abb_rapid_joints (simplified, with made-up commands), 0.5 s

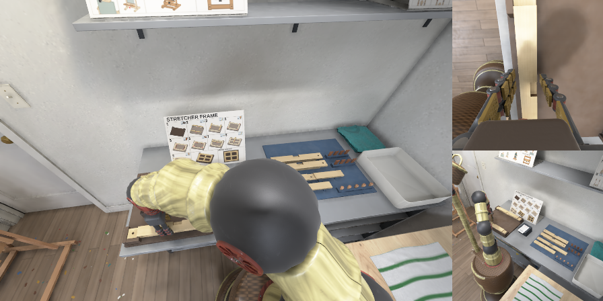R joints -58 4 32 100 0 44 -40, 295 429 893, 0 0 -100, 99 14 0, 49. Torso joints 125. Base. Camera 52 195 1614, 66 -1 -75, -1 -100 0
MoveAbsJ [-58.4,3.6,32.2,99.6,-0.1,44.2,-39.8], v10, fine, tool0;
g_MoveTo 48.5;
Set_torso [124.9];
Set_base [0.0,0.0,0.0];

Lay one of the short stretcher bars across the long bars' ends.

MoveAbsJ [-56.1,0.9,31.1,100.9,0.0,46.6,-42.1], v80, fine, tool0;
g_MoveTo 34.5;
Set_base [0.2,0.0,0.0];
